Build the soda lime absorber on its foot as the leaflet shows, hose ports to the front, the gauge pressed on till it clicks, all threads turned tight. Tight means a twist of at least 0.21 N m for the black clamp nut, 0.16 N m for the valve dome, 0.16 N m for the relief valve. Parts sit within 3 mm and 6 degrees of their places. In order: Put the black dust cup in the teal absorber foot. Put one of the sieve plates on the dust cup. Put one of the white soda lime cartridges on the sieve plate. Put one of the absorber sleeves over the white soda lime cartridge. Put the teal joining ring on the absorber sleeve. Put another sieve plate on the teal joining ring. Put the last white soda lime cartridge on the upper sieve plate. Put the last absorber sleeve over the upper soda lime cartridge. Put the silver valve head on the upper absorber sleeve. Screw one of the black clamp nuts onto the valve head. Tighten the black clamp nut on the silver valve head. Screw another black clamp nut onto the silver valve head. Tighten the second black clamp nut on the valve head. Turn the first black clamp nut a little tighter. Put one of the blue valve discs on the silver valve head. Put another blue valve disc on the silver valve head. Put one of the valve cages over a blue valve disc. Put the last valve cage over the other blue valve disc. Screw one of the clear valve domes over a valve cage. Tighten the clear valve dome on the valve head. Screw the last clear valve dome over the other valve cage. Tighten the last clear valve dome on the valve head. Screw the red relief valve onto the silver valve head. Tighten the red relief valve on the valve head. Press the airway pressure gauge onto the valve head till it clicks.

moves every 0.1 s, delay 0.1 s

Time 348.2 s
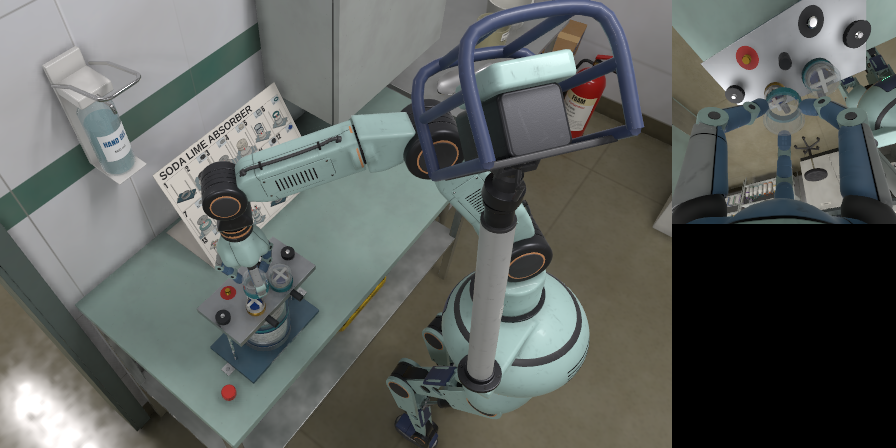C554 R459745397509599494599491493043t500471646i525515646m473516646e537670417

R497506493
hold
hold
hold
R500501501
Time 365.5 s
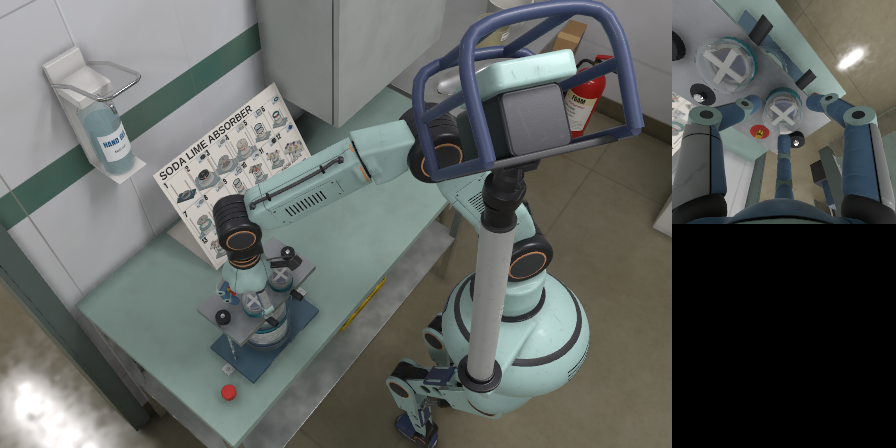C554 R459755394500600500477500403058t500463647i532518647m468519646e538669416

R500500500500445500500
R500500500500446501500
R500500500500446501500
R500500500500446500500
R500500500500446500500t500505500i495498500m504498500
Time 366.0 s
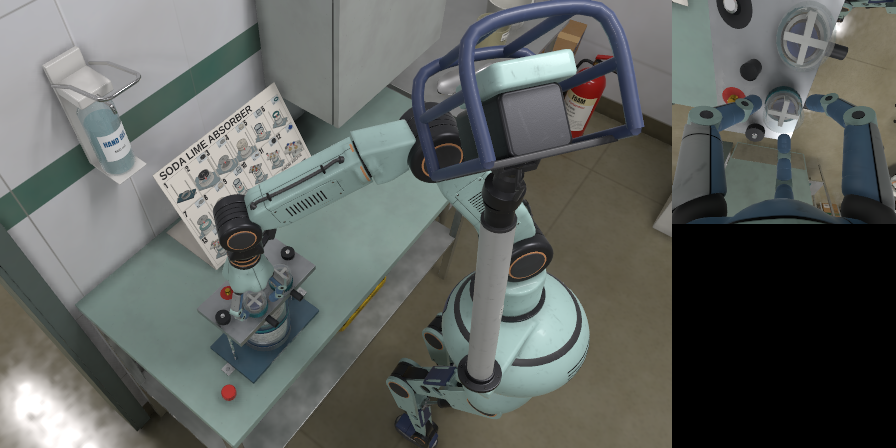C554 R459755394500600500572500431058t500463647i532518647m468519646e538669416

R500500500500445500500
R500500501500450500500t500506500i495497500m504498500
R500500500500469500500t500505500i496497500m504498500
Rt500506500i496497500m504498500
Rt500500499i499500500m504497501
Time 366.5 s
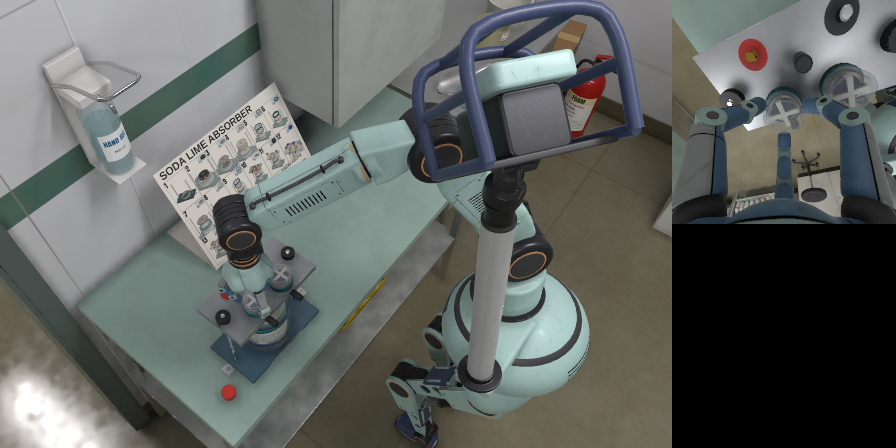C554 R458755394500600500600500503046t500469647i527516647m473516646e538669416

R500500500500500500500m501499500
Rt500515495i483490493m515491494
Rt500529488i468481481m530483482
Rt500537480i459476469m539477470
Rt500535481m538477471
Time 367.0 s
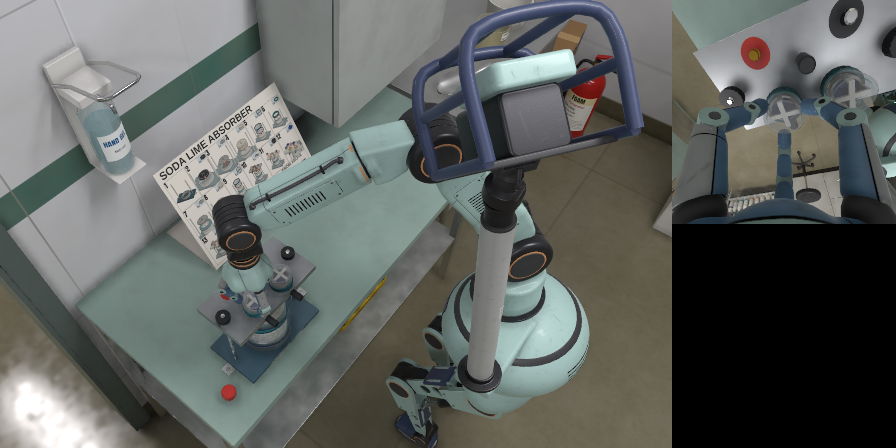C554 R458756394500600500600500504041t500472646i525515646m476515646e538669416

Ri460475470m538477472
hold
R501498500500513500500
R501498500500534500500
R501499500500549500500
R501499501500554500500
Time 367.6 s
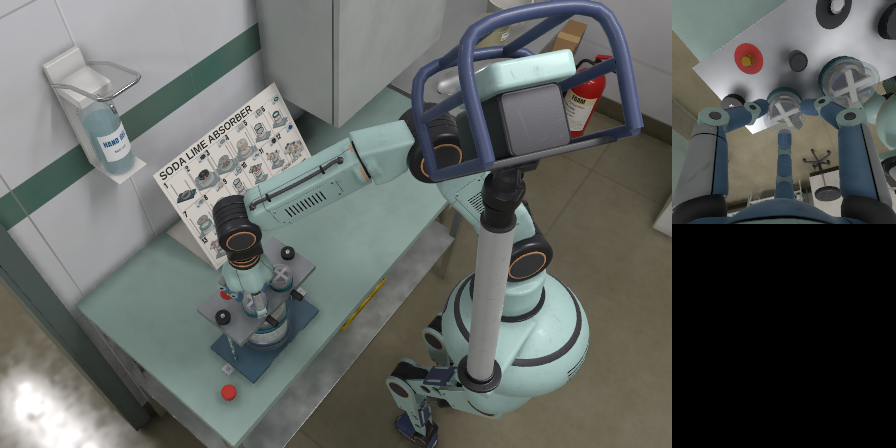C554 R458756394500600500596500471040t500472646i525515646m476515646e538669416

R501499501500555500500
R501499500500555500500
R501498500500555500500
R501498500500555500500
R501499500500555500500
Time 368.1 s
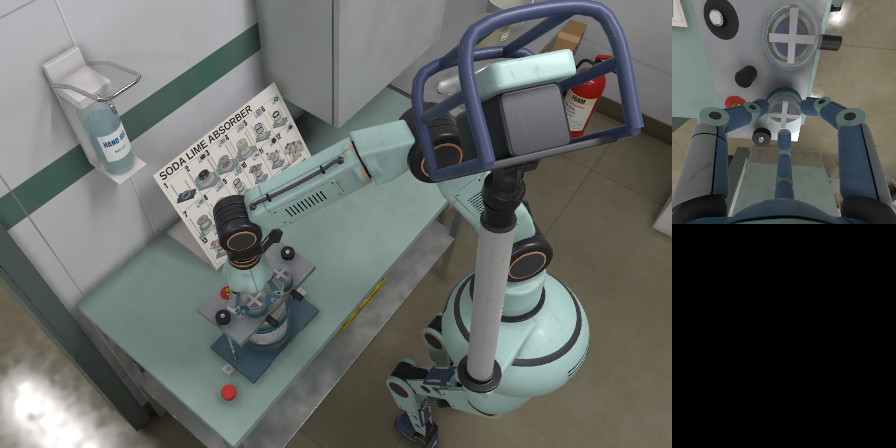C554 R458756394500600500523500403040t500472646i524515646m476515646e538669416

R501498501499554500500
R501498500499554500500
R501498500500554500500
R501498500500554499500
R501498500500555500500
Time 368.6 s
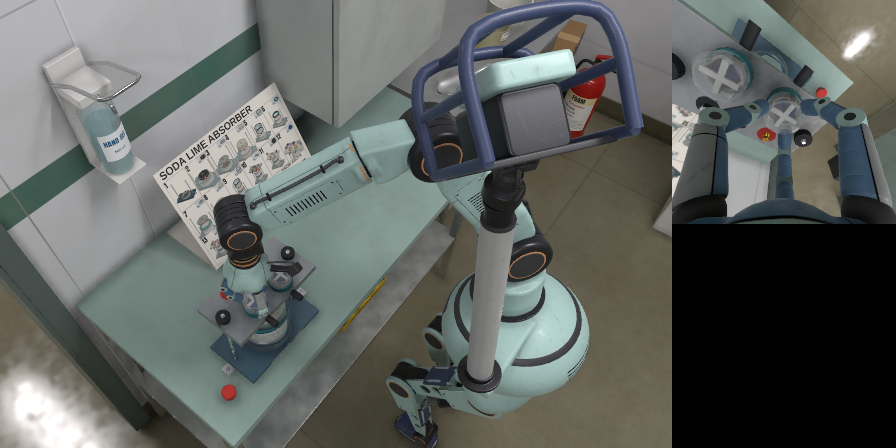C554 R459756394500600500428500430040t500473646i524515646m476515646e538669416

R501498500500554500500
R501498500500555500500
R501498500500555500500
R501498500500555500500
R501498500500555500500
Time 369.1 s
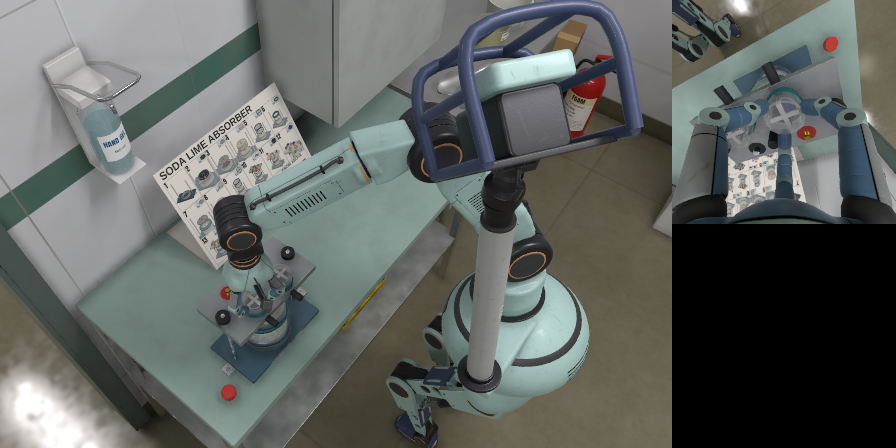C554 R459756394500600500403500526040t500473646i524515646m476515646e538669416

R501498500500555500500
R501498500500555500500
R501498500500554500500
R501498500500554500500i461474470m538477471
R501498500500554500500
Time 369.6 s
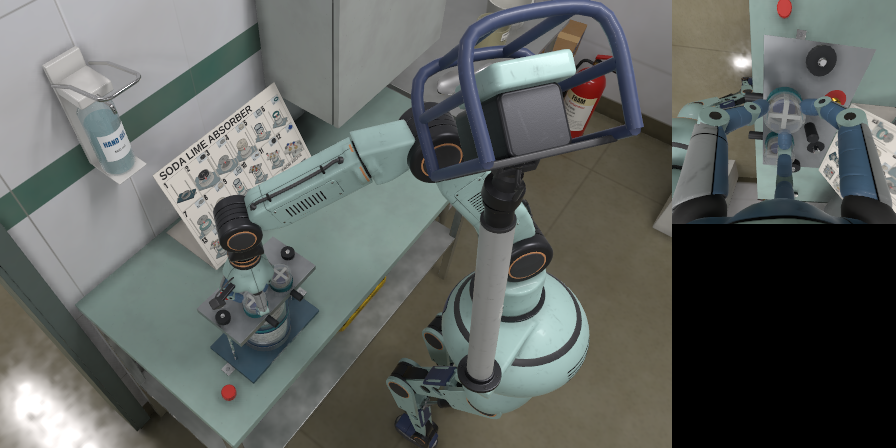C554 R459756394500600500473500596040t500472646i525515646m476515646e539669416

R501498500500555500500
R500498500500555500500
R500498500500554499500
R500498500500554499500
R500498500500542500500t500518493i477486489m521487489
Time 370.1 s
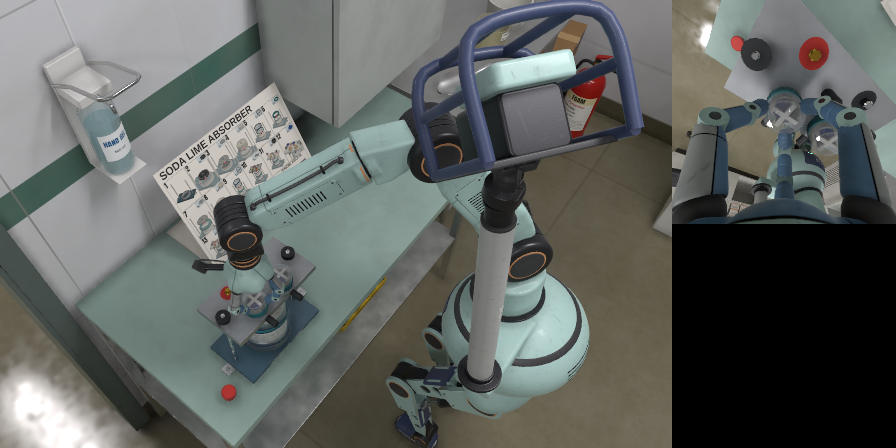C554 R458756394500600500569500572040t500472646i525514646m477515646e538669416

R501498500500521500500t500499500i499500500m501500500
Rt500498500i502501500m498501500
Rt500497500i503502500m497502500
R500499500500487500500t500494500i505503500m494503500
R500500500500465500500t500494500i505503500m494503500
